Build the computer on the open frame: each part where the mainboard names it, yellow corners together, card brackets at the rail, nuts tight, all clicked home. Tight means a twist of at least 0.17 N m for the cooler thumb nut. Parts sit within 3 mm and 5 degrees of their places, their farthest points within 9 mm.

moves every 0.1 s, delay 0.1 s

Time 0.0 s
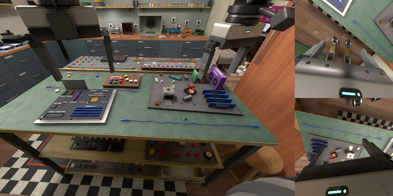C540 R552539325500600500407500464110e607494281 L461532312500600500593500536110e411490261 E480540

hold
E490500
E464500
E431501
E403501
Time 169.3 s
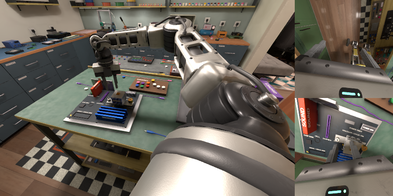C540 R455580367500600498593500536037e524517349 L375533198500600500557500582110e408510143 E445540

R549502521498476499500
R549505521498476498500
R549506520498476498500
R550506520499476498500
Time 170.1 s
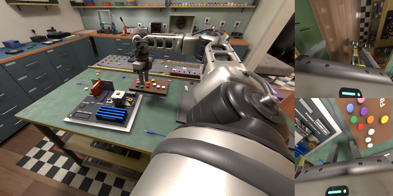C540 R497584385507600496548500588037e552526347 L375533198500600500557500582110e408510143 E445540

R549509521499476498500
R549509521500476497500
R549509520500476497500
R550509520500476497500
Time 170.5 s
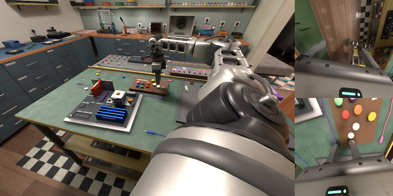C540 R518587394512599498515500599037e562530343 L375533198500600500557500582110e408510143 E445540

R550509521500476497500
R549508521501476497500
R549508521501476498500
R549509521501476498500
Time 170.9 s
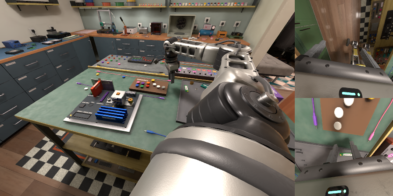C540 R539591403515599503480500598037e568533340 L375533198500600500557500582110e408510143 E445540

R549509521501475497500
R549509521501475497500e504505496
R548509521502476498500
R545509519502478498500
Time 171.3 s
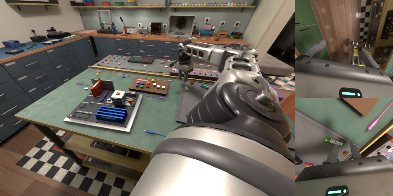C540 R560594412516598510447500585037e571534338 L375532198500600500557500582110e408510143 E445540

R540508516501481498500
R529507513501485499500
R518506509501490499500
R508504504501495499500
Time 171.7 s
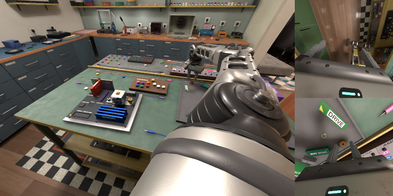C540 R577598419514598516426500567037e569534339 L375532198500600500557500582110e408510143 E445540

R502501501
hold
R500500500
hold
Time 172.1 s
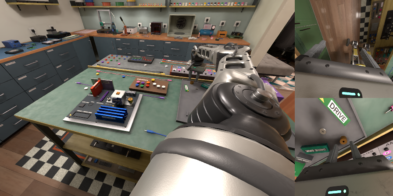C540 R579598420514597517423500564037e568534339 L375532198500600500557500582110e408510143 E445540

R500507500
R500515500
R500516500
R500511500
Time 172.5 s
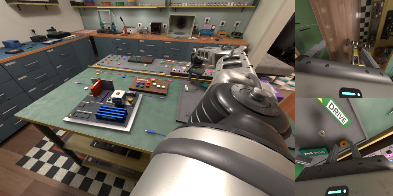C540 R579603420515597517423500564037e567534340 L375532198500600500557500582110e408510143 E445540

R500505500
hold
hold
R500500500500500500463
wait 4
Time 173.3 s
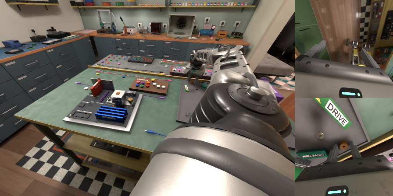C540 R579605420514597517423500564037e566534341 L375532198500600500557500582110e408510143 E445540

hold
hold
hold
R500497500
R500488500
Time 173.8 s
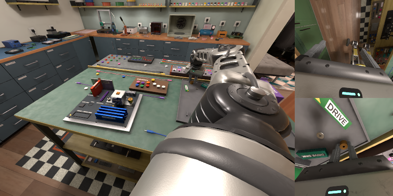C540 R579605420514597517423500564024e566534341 L375532198500600500557500582110e408510143 E445540

R499480500
R497479499500499500500
R491481496500497500500
R482484492500494500500
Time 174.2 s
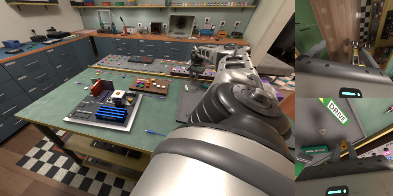C540 R579598420514597517423500563024e569534339 L375532198500600500557500582110e408510143 E445540

R472486488500490500500
R462487484500486500500
R456489482499484500500
R453491480499483500500
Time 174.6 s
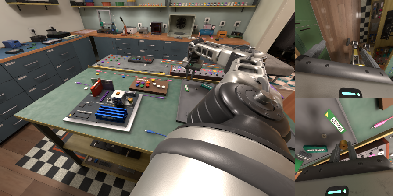C540 R567591415512597520414500552024e576535334 L375532198500600500557500582110e408510143 E445540

R452492480499483500500
R451491480500483501500
R451492480500482501500
R452493479499482500500
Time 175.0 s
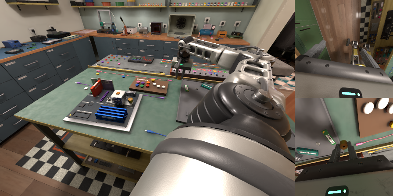C540 R547587407507597522404500529024e579535332 L375532198500600500557500582110e408510143 E445540

R452492480499483500500
R452492480500483501500
R452493480500483501500
R452493480500483500500
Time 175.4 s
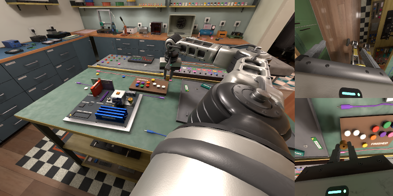C540 R527584398501597523400500503024e577534334 L375532198500600500557500582110e408510143 E445540

R452493480499483500500
R452492480499482500500
R452492481500482500500
R453493481500483500500e478492513
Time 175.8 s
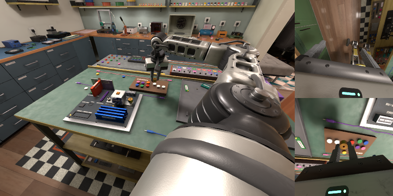C540 R506581389495598522403500477024e570532339 L375532198500600500557500582110e408510143 E445540

R452494480500483501500e476488513 Le500498500
R452494480500483501500
R453493481500483500500
R453495480499483500500
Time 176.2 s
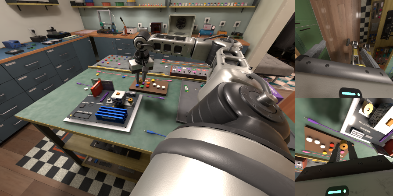C540 R486579381489597520412500453024e559529344 L375533198500600500557500582110e408510143 E445540

R452496480500483500500
R452498480500483500500
R453500480500483501500
R455504481500483501500
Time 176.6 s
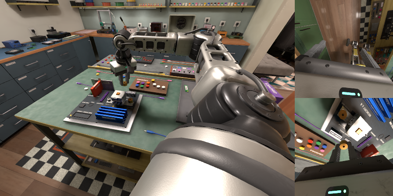C540 R465577372486598516426501433024e544525349 L375533198500600500557500582110e408510143 E445540

R459508483500485500500
R468515487500489500500
R478520491500492501500
R490522496e491502500
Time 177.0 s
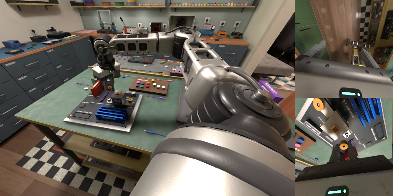C540 R448581364482598513442500418024e530524350 L375533198500600500557500582110e408510143 E445540

R497519499500499500500e496502500
R499509500
hold
hold
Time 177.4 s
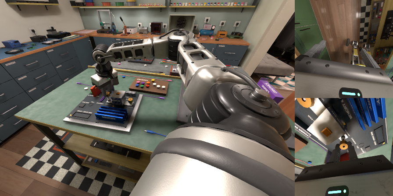C540 R445588363482598512446500416024e527526350 L375532198500600500557500582110e408510143 E445540

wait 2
R500500500
R500501500
R500503501
R500505501
R500506500
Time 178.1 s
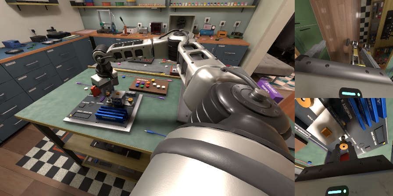C540 R445589363481598512445500416024e527526350 L375532198500600500557500582110e408510143 E445540

R501506500
R501506500
R500506500
R500506500
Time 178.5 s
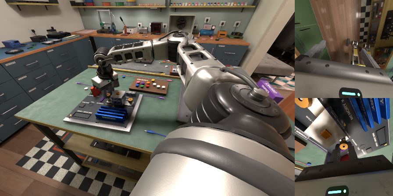C540 R445591363481597512445500416024e527527351 L375532198500600500557500582110e408510143 E445540

R500504500
hold
hold
R501501500500499500510
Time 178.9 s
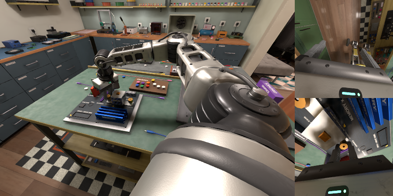C540 R445593363481597512445500416024e526527351 L375532198500600500557500582110e408510143 E445540

R501501500500499500507
hold
hold
hold
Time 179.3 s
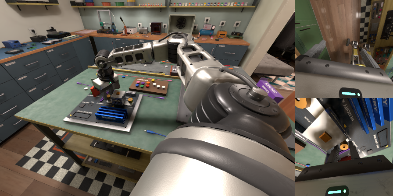C540 R445593363481598512446500416031e527527351 L375532198500600500557500582110e408510143 E445540

R500500500499500498500
R500500500497500494500
R500501500494500491500
R500501499493500490500
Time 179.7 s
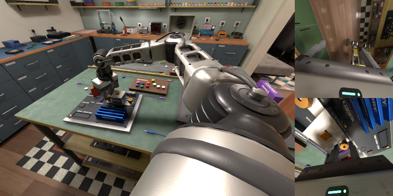C540 R445593363487599509446500416031e524527350 L375532198500600500557500582110e408510143 E445540

R501501499494500491500
R501500499495500492500
R501500500497500495500
R500500500
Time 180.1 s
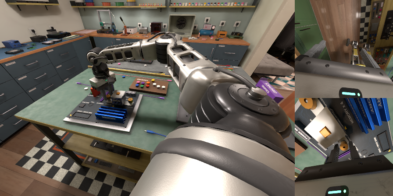C540 R446593363500600500446500416031e517527350 L375532198500600500557500582110e408510143 E445540

hold
hold
hold
R499500500500500500487
hold
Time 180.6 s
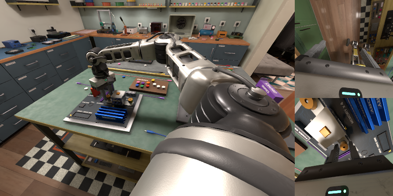C540 R446594363500600500446500416026e516527349 L375532198500600500557500582110e408510143 E445540

hold
hold
R500500500500504500500
R500500500500524500490
R500500500500545500500
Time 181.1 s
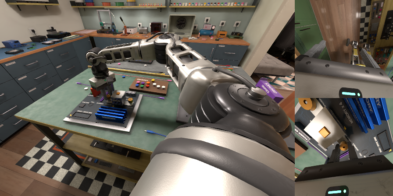C540 R446594363500600500441500419024e516527349 L375532198500600500557500582110e408510143 E445540

R500500500500555500500
R500500500500556500500e498496500
R500500500500556500500
R500500500500557500500
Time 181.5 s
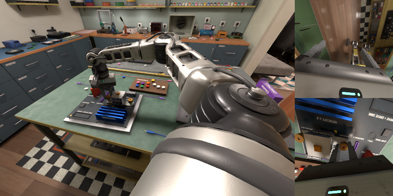C540 R446594363500600500401500485024e516528349 L375533198500600500557500582110e408510143 E445540

R500500500500557500500
R500500500500557500500
R500500500500557500500e500495499
R500500500500557500500
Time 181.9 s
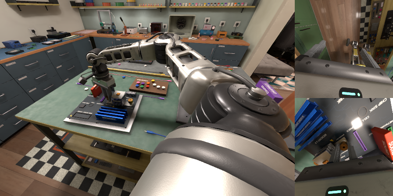C540 R446594363500600500423500564024e515527349 L375533198500600500557500582110e408510143 E445540

R500500500500557500500
R500500500500557500500
R500500500500557500500
R500500500500557500500
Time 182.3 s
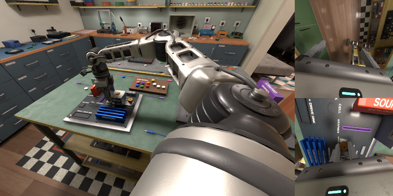C540 R446594363500600500496500600024e515525349 L375532198500600500557500582110e408510143 E445540

R500500501500557500500e499494499
R500500501500557500500
R500500501500557500500
R500500501500557500500
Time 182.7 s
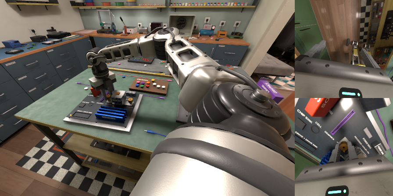C540 R446594363500600500572500570024e515523349 L375532198500600500557500582110e408510143 E445540

R500500501500557500500
R500500501500557500500
R500500501500557500500
R500500501500557500500e499494499
